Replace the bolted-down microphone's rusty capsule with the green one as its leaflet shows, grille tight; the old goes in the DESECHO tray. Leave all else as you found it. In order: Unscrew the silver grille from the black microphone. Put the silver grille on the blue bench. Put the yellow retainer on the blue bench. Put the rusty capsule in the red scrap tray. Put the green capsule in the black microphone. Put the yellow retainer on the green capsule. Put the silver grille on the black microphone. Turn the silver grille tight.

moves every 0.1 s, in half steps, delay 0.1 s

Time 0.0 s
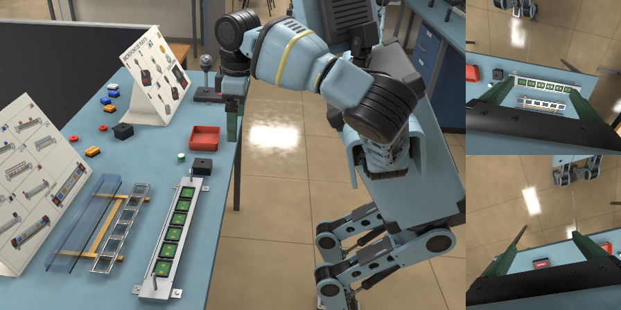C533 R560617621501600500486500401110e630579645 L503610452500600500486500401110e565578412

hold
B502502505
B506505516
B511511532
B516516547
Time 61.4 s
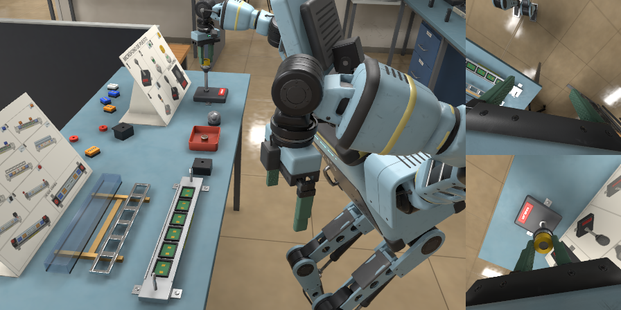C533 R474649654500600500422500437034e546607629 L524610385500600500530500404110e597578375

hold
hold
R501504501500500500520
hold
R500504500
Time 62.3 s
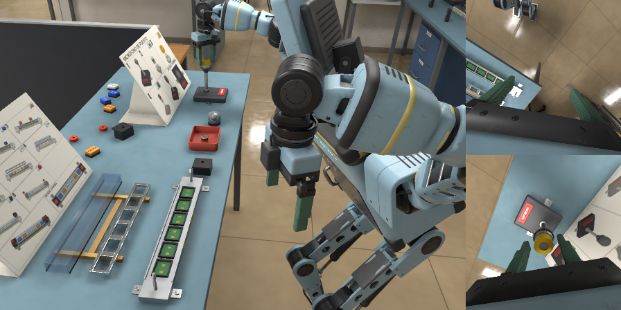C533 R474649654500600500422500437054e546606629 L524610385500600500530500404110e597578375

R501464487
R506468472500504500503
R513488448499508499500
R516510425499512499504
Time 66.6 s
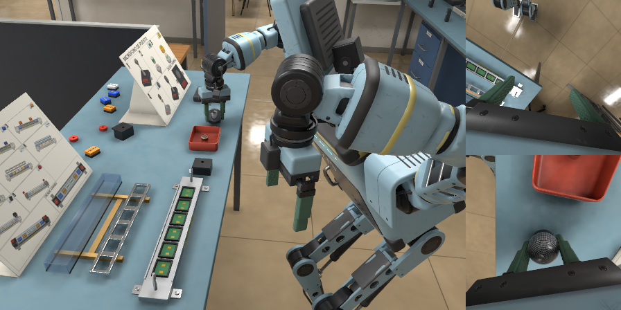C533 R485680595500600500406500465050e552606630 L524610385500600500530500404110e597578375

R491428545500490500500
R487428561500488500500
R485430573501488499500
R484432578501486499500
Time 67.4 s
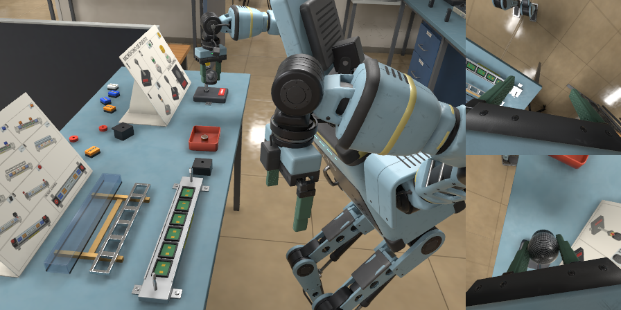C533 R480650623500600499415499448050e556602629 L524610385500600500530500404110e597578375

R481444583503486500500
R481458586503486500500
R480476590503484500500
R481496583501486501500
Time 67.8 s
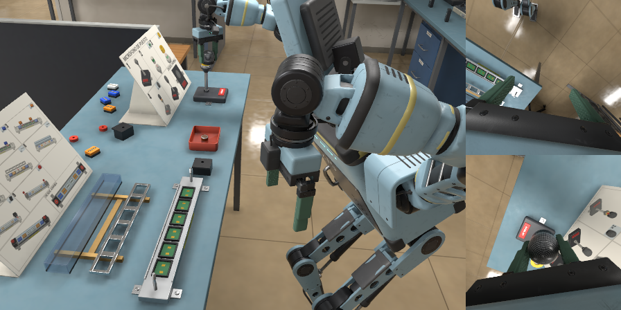C533 R476639641500600499421500439050e549601628 L524610385500600500530500404110e597578375

R484512566501490501500
R490520544503494500500
R494520520
R497514506
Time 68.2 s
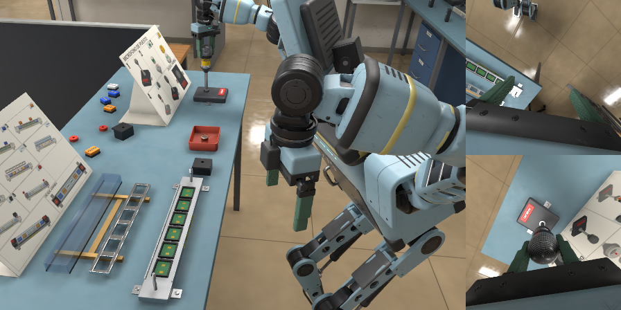C533 R474642654500600500425500434050e544604627 L524610385500600500530500404110e597578375

hold
R500502500
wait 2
R500506500
R500510500
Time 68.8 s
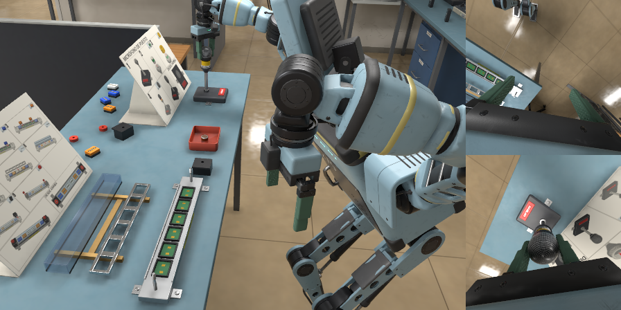C533 R474643654500600500425500434050e545604628 L524610385500600500530500404110e597578375

R500518500
R500522500
R500524500
R501522501
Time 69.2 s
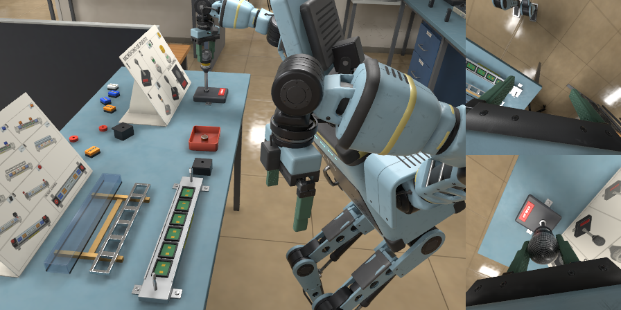C533 R474647654500600500425500434050e546607629 L524610385500600500530500404110e597578375

R501518501
R499512501499506501500
R499506501499536501500
R500504500499572501500
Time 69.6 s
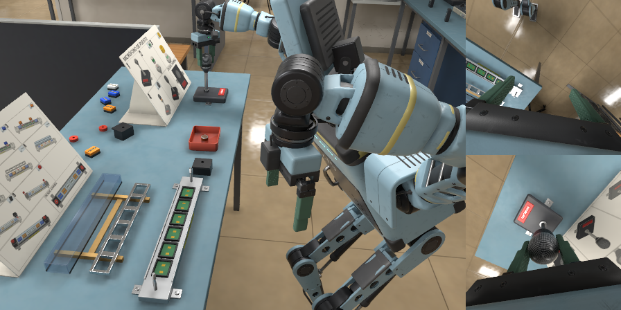C533 R474650654500600500422500437050e546607629 L524610385500600500530500404110e597578375

R500504500497596500500
R500504500497606500500
R499504501499612501500
R499504501497614503500
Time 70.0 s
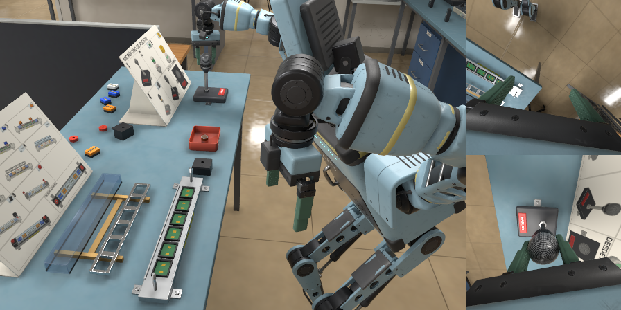C533 R474650654501600501400500502050e546604628 L524610385500600500530500404110e597578375

R499504501497614503500
R500504500497614503500
R500504500499612501500
R500504500499614501500
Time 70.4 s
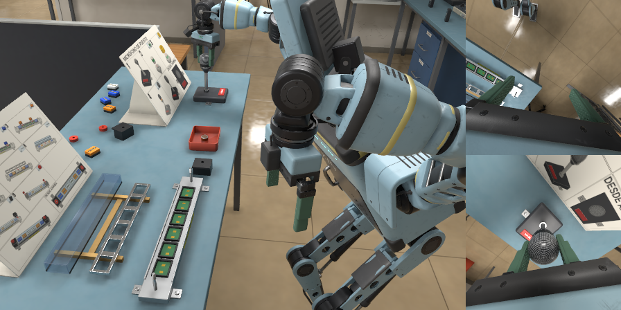C533 R474650654500600500435500576050e545600626 L524610385500600500530500404110e597578375

R500504500499612501500
R500504500499614501500
R500504500499614501500
R499504499499614501500
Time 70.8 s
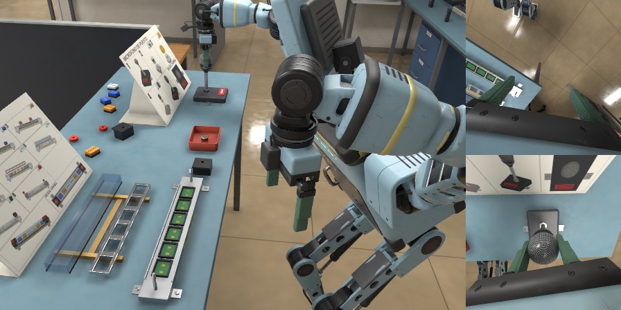C533 R474650654500600500512500599050e545595623 L524610385500600500530500404110e597578375

R499504499499612501500
R499504499497610500500
R499504499496612501500
R497504497497612503500
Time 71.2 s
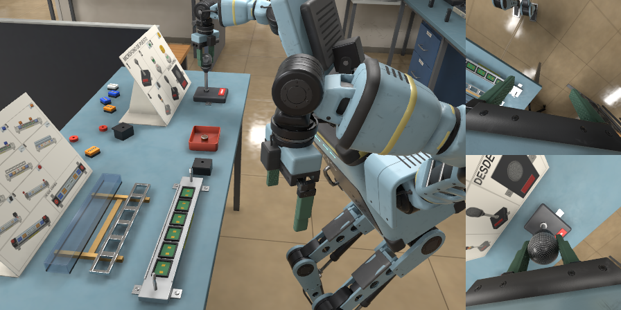C533 R474650654501600501581499558050e543591619 L524610385500600500530500404110e597578375

R497504497497612503500
R497504497497612503500
R496504496497610503500
R496504496497612503500
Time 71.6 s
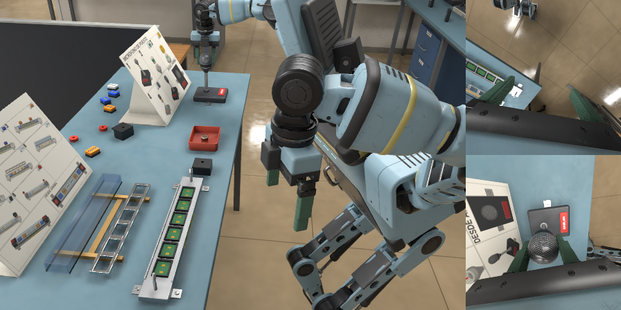C533 R474651654501600501598499479050e539586614 L524610385500600500530500404110e597578375

R494504497497612503500
R494504497499612504500
R494504497499612504500
R494504497499608504500
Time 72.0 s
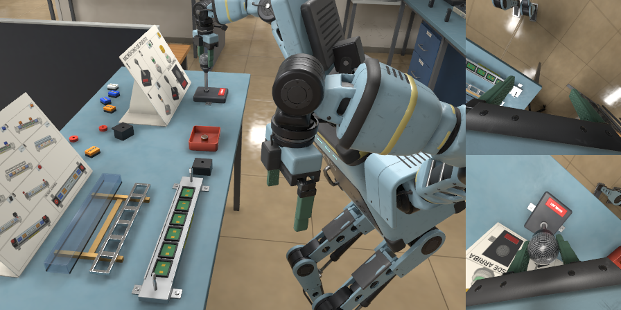C533 R475651654501600500550499414050e535582609 L524610385500600500530500404110e597578375

R494504497500588503500
R493504496500562503500
R493504496499534501500
hold
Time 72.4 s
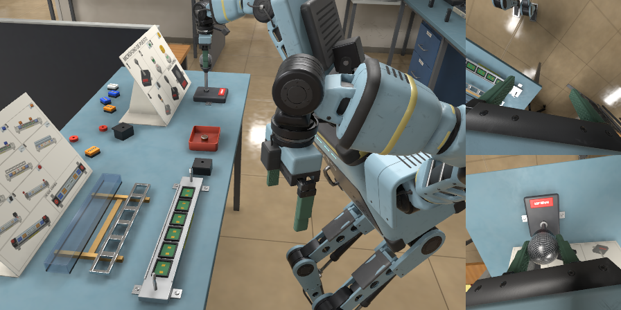C533 R475651654501600500494500400050e532581605 L524610385500600500530500404110e597578375

hold
R494504497499494501513
R494504497500482500500
R494504497500454500500
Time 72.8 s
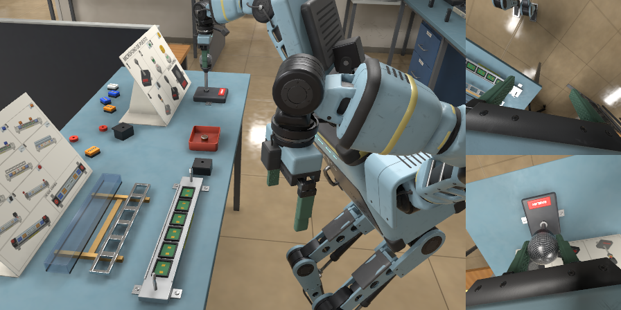C533 R475651654501600500493500400050e532581605 L525610385500600500530500404110e597578375

R494504497500424500500
R494504497501404501500e525514531
R499498499501392501500
R501498501501390499500
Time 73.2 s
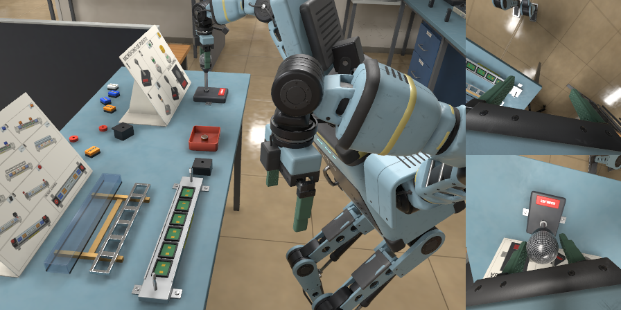C533 R474651654500600500550500413063e537584611 L524611385500600500530500405110e597578375

R501498501501390499500
R500500500501390499500
R500500500501390499500
R500500500501390499500
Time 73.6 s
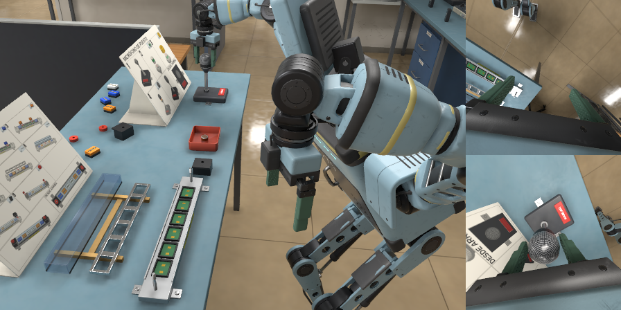C533 R474651654500600500597500478063e541588616 L524610385500600500530500404110e597578375

R501500501503392500500
R501500501503392500500
R500500500501392499500
R500500500501390499500
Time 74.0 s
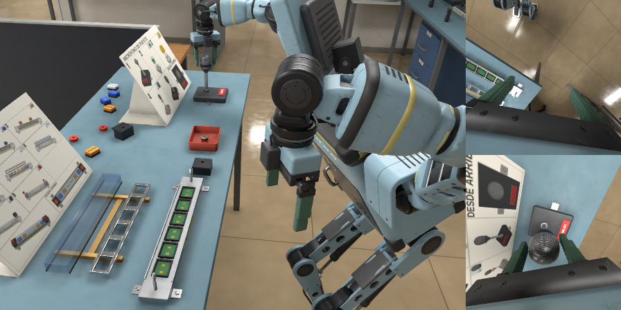C533 R474651654500600500583500555063e543592620 L524610385500600500530500404110e597578375

R500500500501390499500
R500500500501390499500
R501500501501392499500
R501500501501390499500
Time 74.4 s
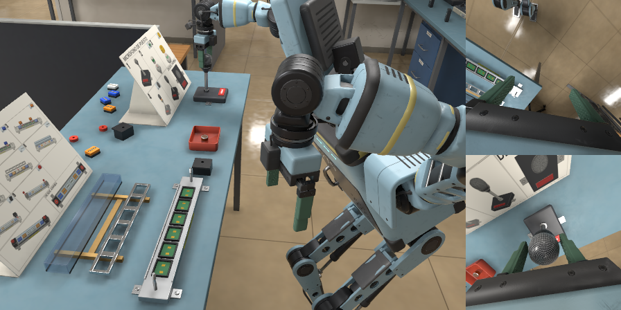C533 R474651654500600500517500599063e545597624 L524610385500600500530500404110e597578375

R500500500501390499500
R500500500501390499500
R500500500501390499500
R501500501500390500500
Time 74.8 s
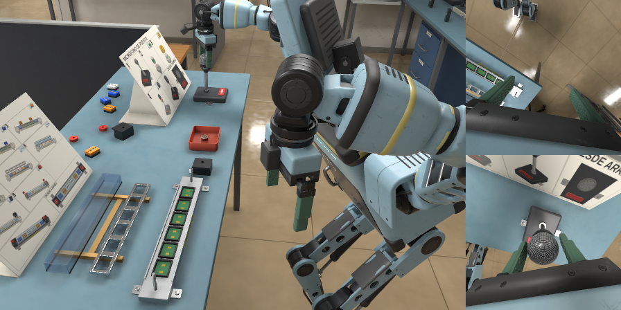C533 R474651654500600500439500580063e546601627 L524610385500600500530500404110e597578375

R501500501501390499500
R500500500501390499500
R501500499501390499500
R500500500501390499500
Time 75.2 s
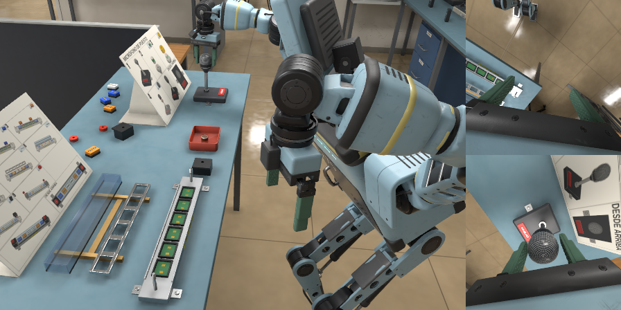C533 R474651654500600500401500511063e546605629 L524610385500600500530500404110e597578375

R500500500501394499500
R500502500500414500500
R500500500500436500475
R500500500500462500500
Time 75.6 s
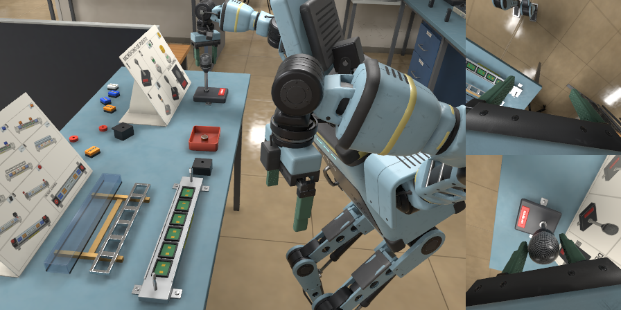C533 R474651654500600500414500449063e546608629 L524610385500600500530500404110e597578375

R500500500500488500460
R501500501500530500490
R501500501500570500490
R501500501500596500490
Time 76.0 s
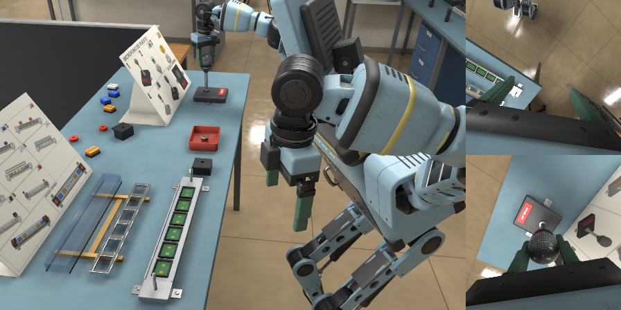C533 R474651654500600499419500442050e546608630 L524610385500600500530500405110e597578375

R500500500499608501500
R500500500499614501500
R500500500499614501500
R500500500497614503500
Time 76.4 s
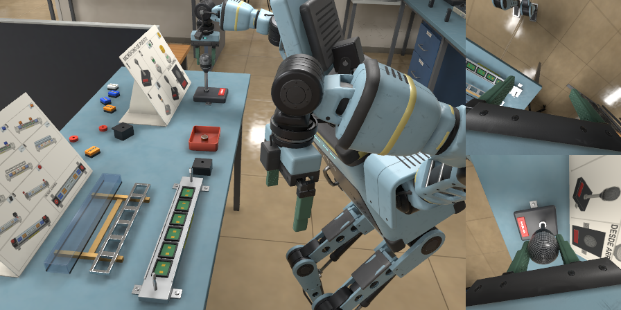C533 R474651654500600500403500524050e546603628 L524610385500600500530500404110e597578375

R500500500497612503500
R500500500499612501500
R500500500499612501500
R499500501499612501500
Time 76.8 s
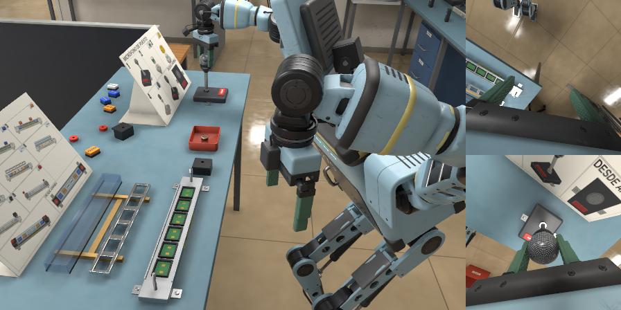C533 R474651654500600500443500582050e546600626 L524610385500600500530500404110e597578375

R497500500499612501500
R497500500499612501500
R497500500499612501500
R497500500499612501500
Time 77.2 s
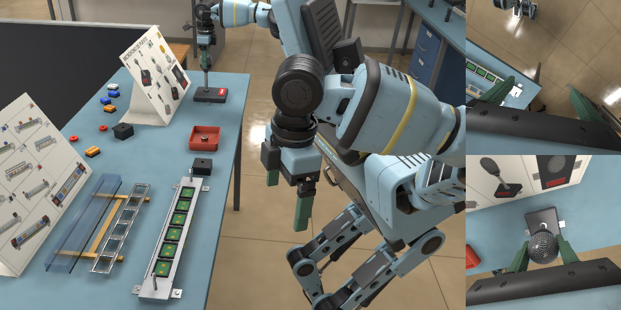C533 R474651654500600500533500595050e544594622 L524610385500600500530500404110e597578375

R497500500499612501500
R497500500499612501500e493484487
R497500500497612503500
R496500499497610503500
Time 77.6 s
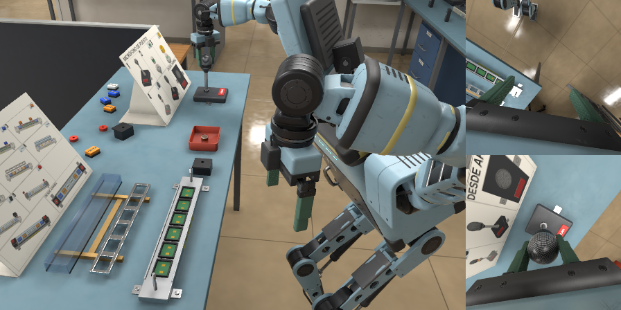C533 R474651654501600501592499540050e543590619 L524610385500600500530500404110e597578375

R497502497497612503500
R496502499497612503500
R496502499497610503500
R496502499497610503500
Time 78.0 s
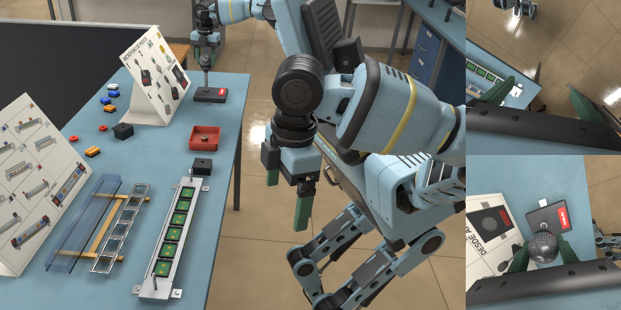C533 R474651654501600500591499459050e539586614 L524610385500600500530500404110e597578375

R494502497500612503500
R494502497500612503500
R494502497500608503500
R494502497500588503500
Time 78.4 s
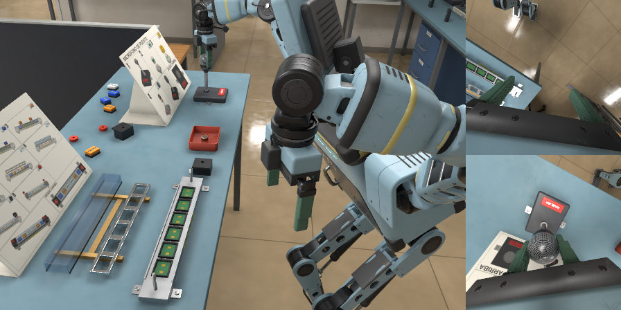C533 R475651654501600500532500405050e535582608 L524610385500600500530500404110e597578375

R494502497500564503500
R494502497500534503500
hold
hold
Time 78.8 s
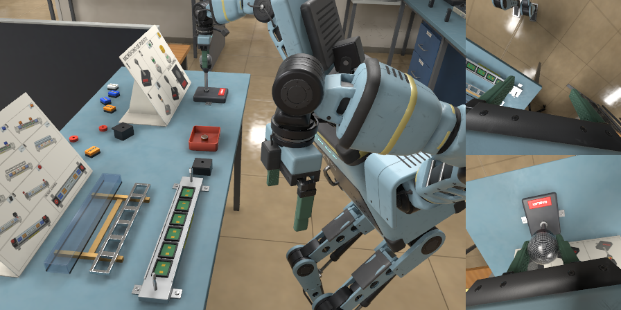C533 R475651654501600500492500400050e533581606 L524610385500600500530500404110e597578375

R494502497499494501513
R494502497500484500500
R499502499503454500500
R500500500501426501500
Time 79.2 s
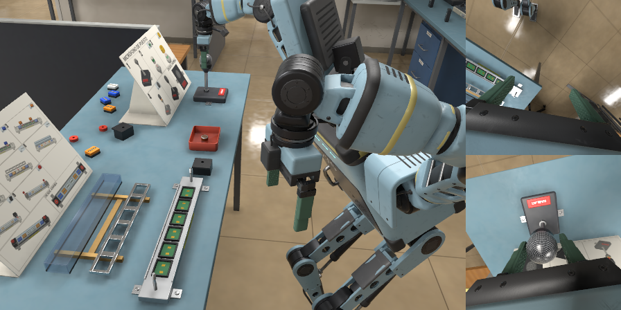C533 R474651654501600500501500400063e533582607 L524610385500600500530500405110e597578375

R501498501500404500500
R501500501501394499500
R500500500501392499500
R500500500501390499500
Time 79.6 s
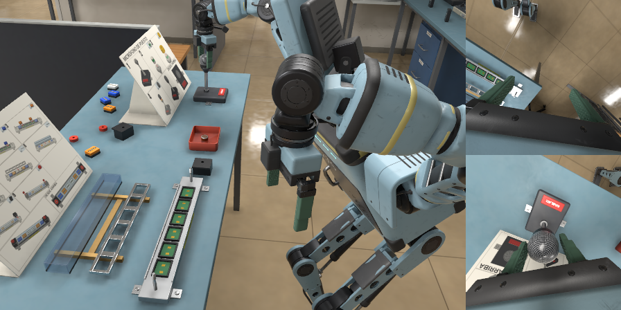C533 R474651654500600500567500425063e538585612 L524610385500600500530500404110e597578375

R501500501501390499500
R501500501503392500500
R500500500503392500500
R501500499501390499500
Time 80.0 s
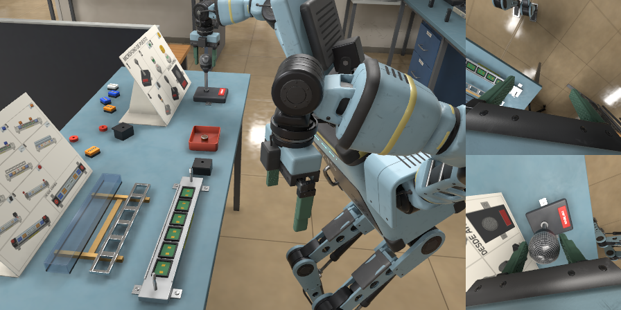C533 R474651654500600500600500497063e542589618 L524610385500600500530500404110e597578375

R501500501501390499500
R501500501501390499500
R500500500501390499500
R500500500501390499500
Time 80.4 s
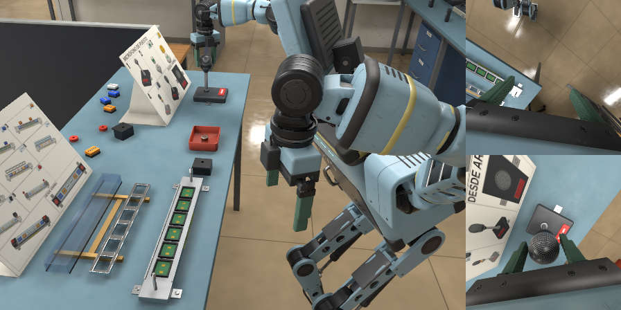C533 R474651654500600500570500571063e544594622 L524610385500600500530500404110e597578375

R501500501501392499500
R500500500503390500500
R500502500503390500500
R500500500501390499500
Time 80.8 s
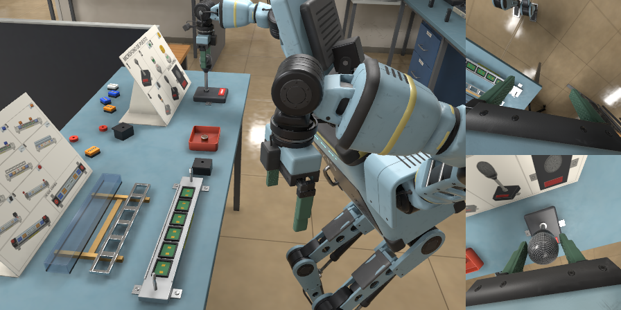C533 R474651654500600501496499600063e546598625 L524610385500600500530500404110e597578375

R501500501501390499500
R500500500501390499500
R500500500501390499500
R500500500501390499500
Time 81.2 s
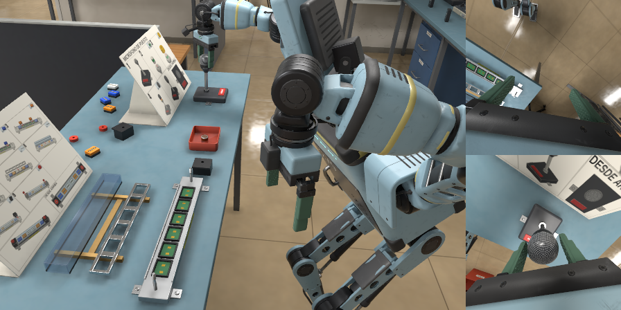C533 R474651654500600500425500566063e546603627 L524610385500600500530500404110e597578375

R501500501501390499500
R501502499501390499500
R500502500501392499500
R500500500501394499500
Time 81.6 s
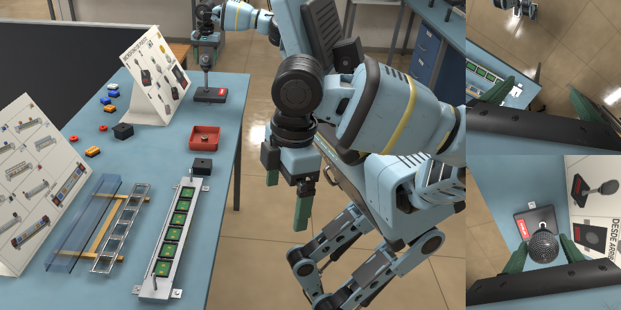C533 R474651654500600500400500490063e546606629 L524610385500600500530500404110e597578375

R500500500501412499500
R500500500500436500475
R500500500500462500500
R500500500500488500460
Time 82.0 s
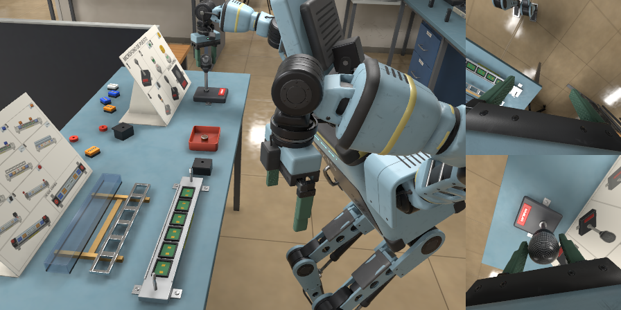C533 R474651654500600500422499437052e546608630 L524610385500600500530500405110e597578375

R501500501500530500490
R501500501500570500490
R501500501500596500490
R501500501497608500500
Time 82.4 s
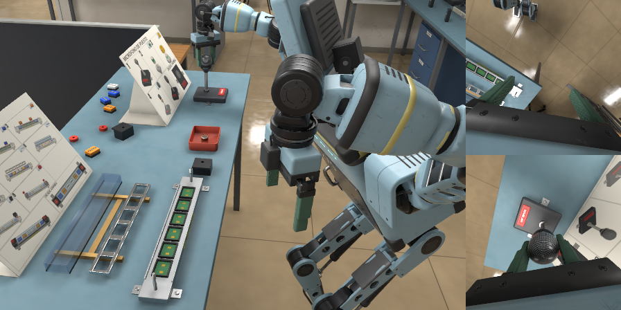C533 R474651654500600500407500463051e546606629 L524610385500600500530500405110e597578375

R500500500497612500500
R500500500499614501500
R500500500499614501500
R500500500499614501500e500488494
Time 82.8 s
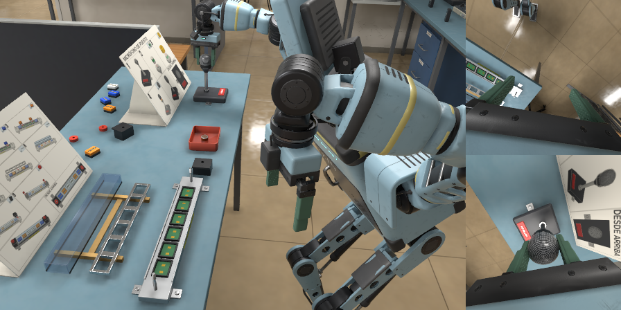C533 R474651654500600500410500543051e546602627 L524610385500600500530500404110e597578375

R500500500499612501500
R500500500499612501500
R499500501499612501500
R497500500499612501500
